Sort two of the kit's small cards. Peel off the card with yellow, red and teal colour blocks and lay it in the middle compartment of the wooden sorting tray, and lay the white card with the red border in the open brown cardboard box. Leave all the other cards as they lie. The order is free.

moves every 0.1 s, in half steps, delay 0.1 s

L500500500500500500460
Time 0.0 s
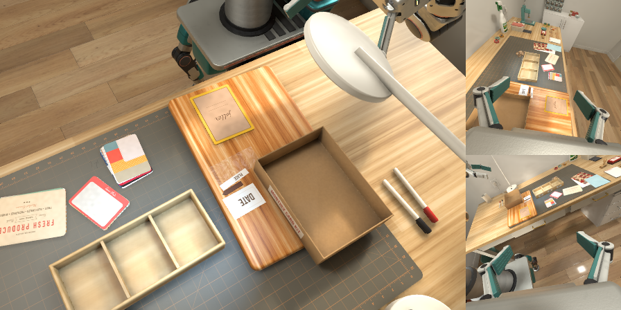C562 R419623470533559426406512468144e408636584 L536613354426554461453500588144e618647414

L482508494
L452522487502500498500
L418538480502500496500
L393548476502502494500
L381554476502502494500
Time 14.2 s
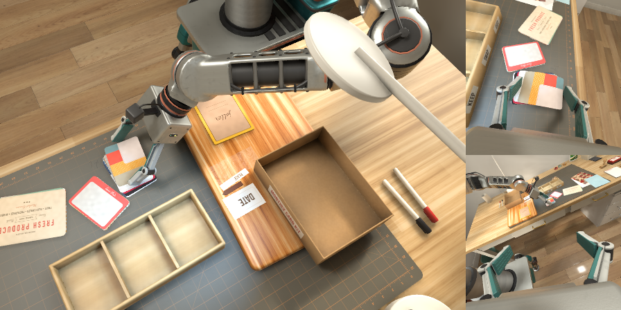C562 R419623470533559426406512468144e408636584 L452688341442578476458497591100e572618360

hold
L500504502502500500490
L500504502502500500490
L500504502502500500490
L498506504502500500490
L498506502502500500490
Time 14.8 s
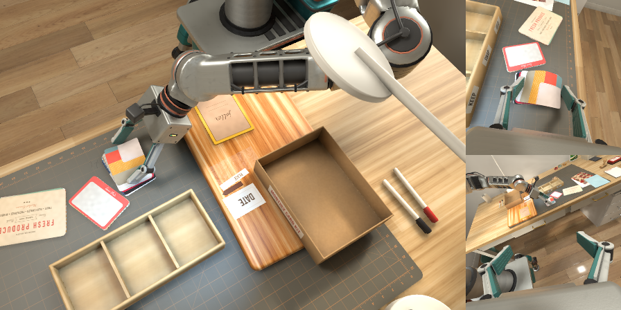C562 R419623470533559426406512468144e408636584 L452687341442578475458497591087e573618360

L500508504504500500490
L500508504504500502490
L500508504504500502490
hold
hold
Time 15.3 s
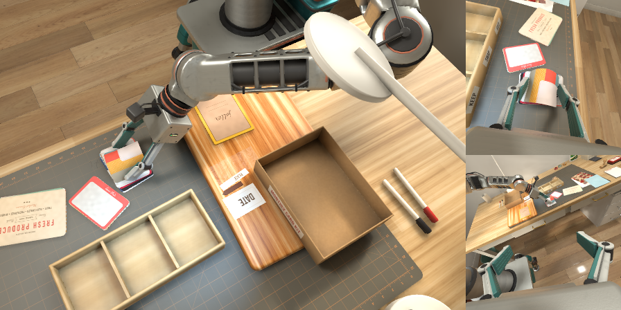C562 R419623471533559426406512468144e408636584 L452687341441577475458497590072e573618360

L500500504
L500486504502502498500
L500462502500502498500
L498438500496500498500
L500436500494500498500
L500458500
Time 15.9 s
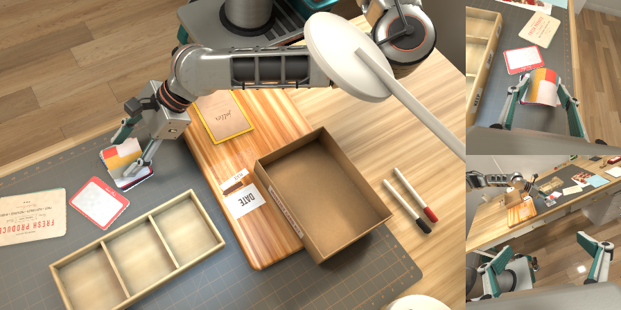C562 R419623470533559426406512468144e408636584 L452682341442578475458498591071e573615360

hold
hold
hold
L504478480502498502500
L509456456504496504500
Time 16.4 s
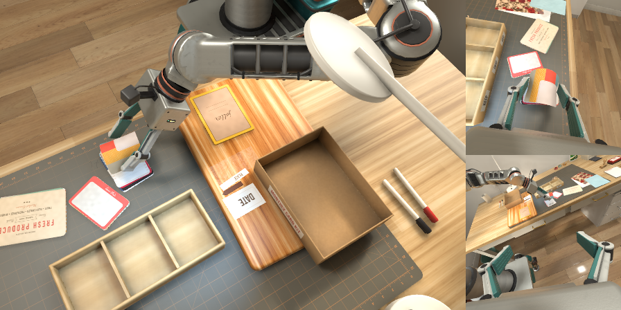C562 R419623470533559426406512468144e408636584 L453677341443578474458499591071e573613359

L516442424506494506500
L522448402508494508500
L524460385510492510500
L525472377510492512500
L525482373510490514500
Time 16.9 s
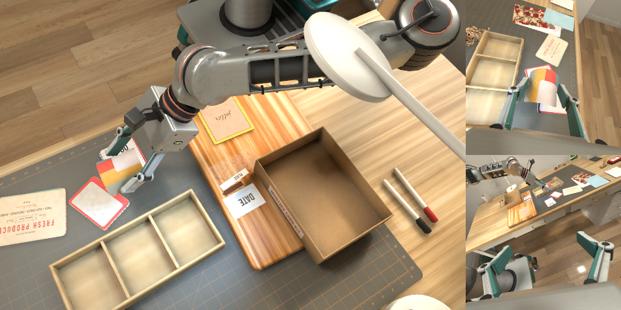C562 R419623470533559426406512468144e408636584 L457666321439576476454491588071e577607358

L527492373510490512500
L527502375508490512500
L526512383508492510500
L522524400506494508500
L516530420504496506500
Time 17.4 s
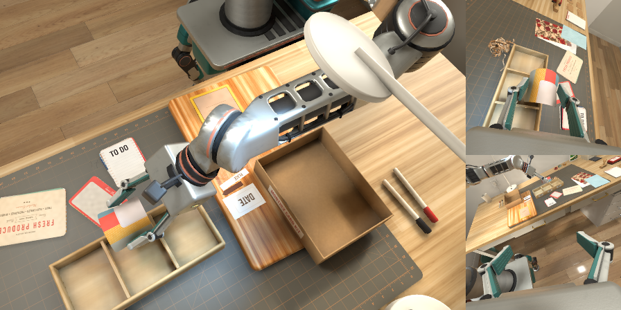C562 R419623470533559426406512468144e408636584 L462666297435573477450481585071e575609358

L511526450
hold
L502504494498498500500
hold
hold
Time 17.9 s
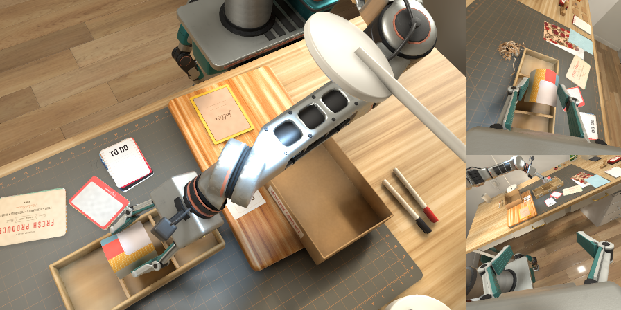C562 R419623470533559426406512468144e408636584 L464670289434571477449479584071e570612358

L502518504
L506536510500498500500
L504552512
L502556508
L500548502
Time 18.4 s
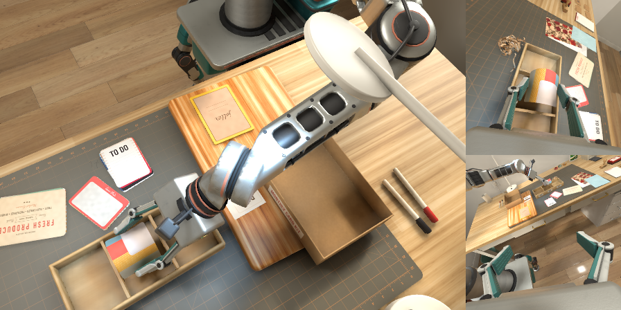C562 R419623470533559426406512468144e408636584 L464676290434571476448480583071e571614359

L500538500
L500522500
hold
hold
hold
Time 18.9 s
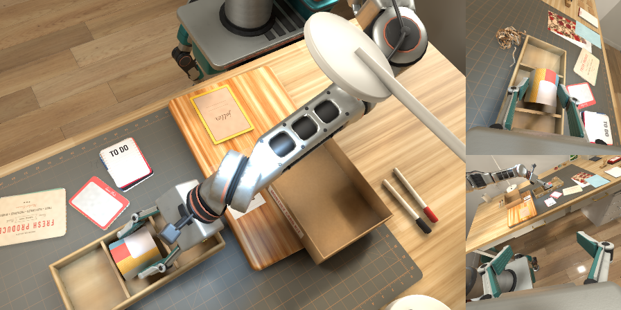C562 R419623470533559426406512468144e408636584 L464682290434571476448480583071e570617360

L500500500500500498534
hold
hold
hold
hold
hold
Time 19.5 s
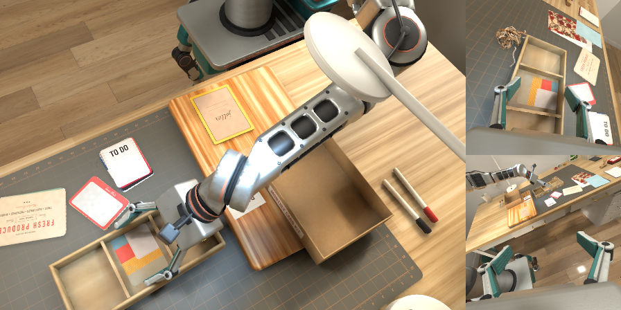C562 R419623470533559426406512468144e408636584 L464682290435572476448480583105e569617360

L500498500
L498486502
L494470508
L480454522498494498500
L465448541498490496500
L445456561496480490500
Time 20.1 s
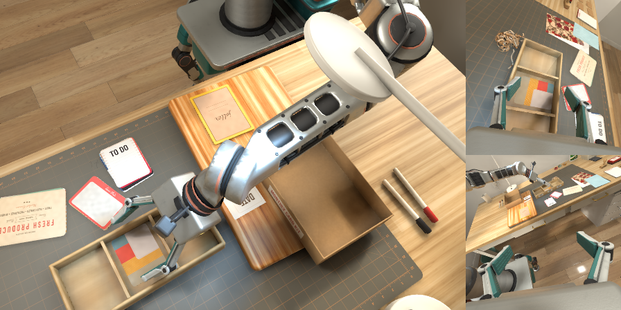C562 R419623470533559426406512468144e408636584 L463677292436572475446481582105e570615359

L436470573494472484500
L430484579492466482500
L430496577490464482500
L431508573490466484500
L437520567490470486500
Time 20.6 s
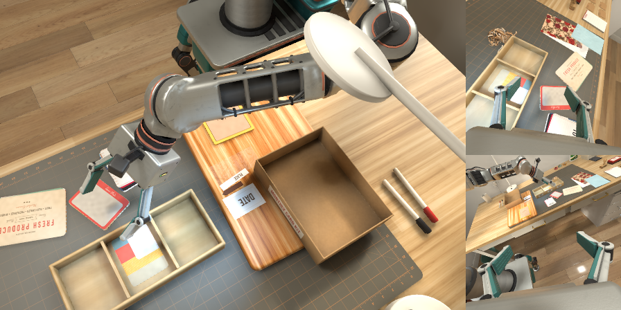C562 R419623470533559426406512468144e408636584 L449673308451577459429492570105e564614358

L449530555492476488500e420520508
L463538541494484492500e438504505
L480528522e462496501
L492516508
hold
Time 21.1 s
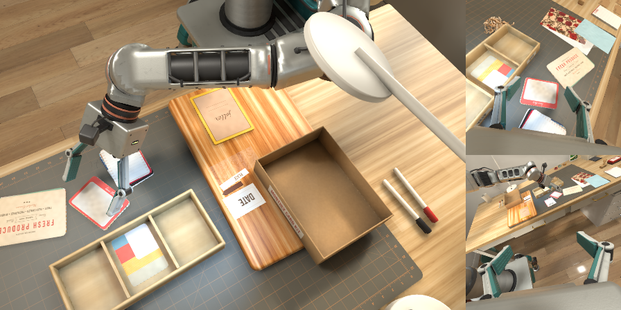C562 R419623470533559426406512468144e408636584 L440678318462578449419500559105e548617359

hold
L500500500
L500502500500500500493
L496516504500498498500e488494500
L494534506498498496500e478490498
L492544506498498496500e474490501
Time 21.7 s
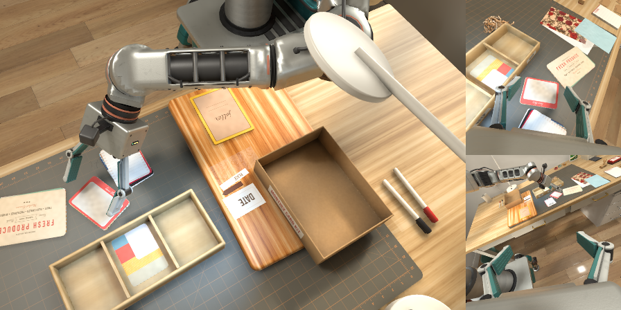C562 R419623470533559426406512468144e408636584 L440679318463578449419500559098e547617359

L496546504498498496500e478496500
L498536500e486500502
L500530500e492504502
L500516500
hold
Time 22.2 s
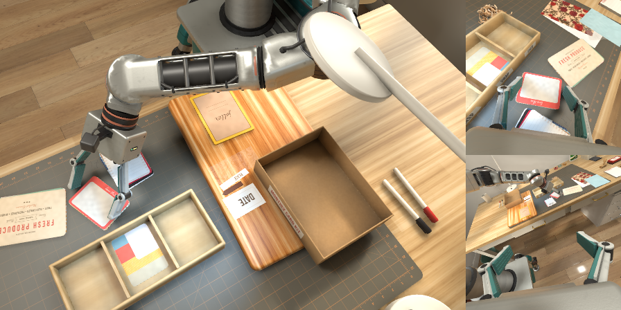C562 R419623470533559426406512468144e408636584 L439688319465578448419503558098e543616359

hold
hold
L500500500
hold
hold
L500500500500500500483
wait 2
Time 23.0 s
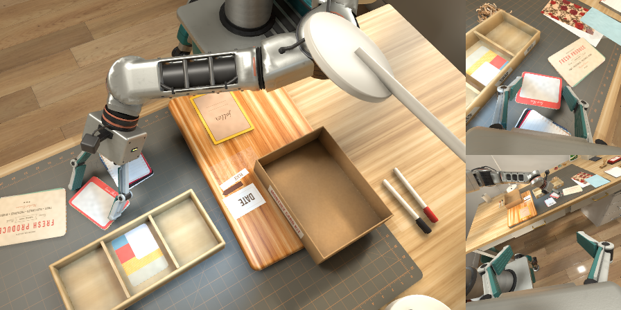C562 R419623470533559426406512468144e408636584 L439689319465578448419503558098e543616359

hold
L500504500502500500497
hold
hold
hold
L502504498500500502515
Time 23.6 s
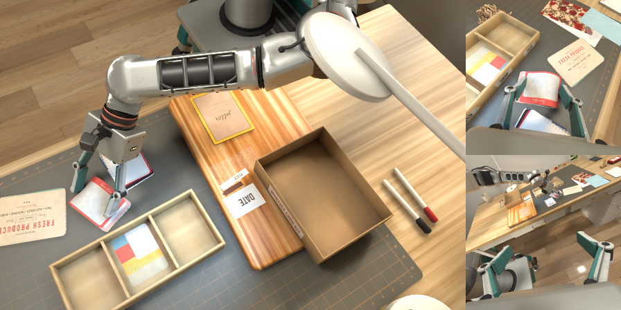C562 R419623471533559426406512468144e408636584 L439688319465578448419503558080e543616359

hold
hold
hold
L500498500
L500494500
L500492500
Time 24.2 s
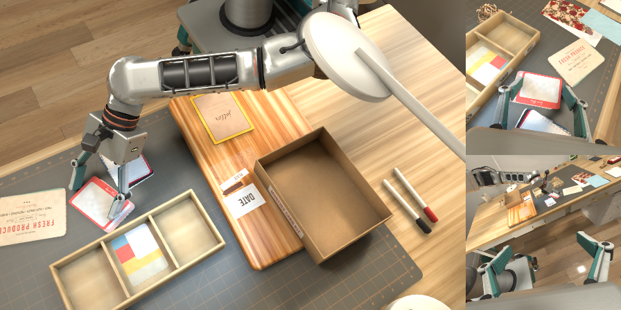C562 R419623470533559426406512468144e408636584 L439688319465578448419503558095e543616359

hold
hold
hold
hold
L500502498502500500510
L502504496
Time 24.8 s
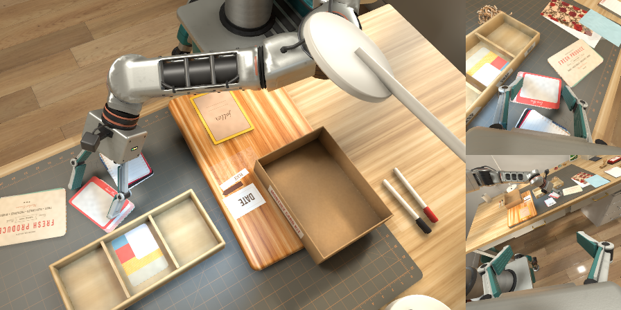C562 R419623470533559426406512468144e408636584 L439687319465578448419502558095e544616359

L504506494
L504506496
L502508498
L500508500
L500508500
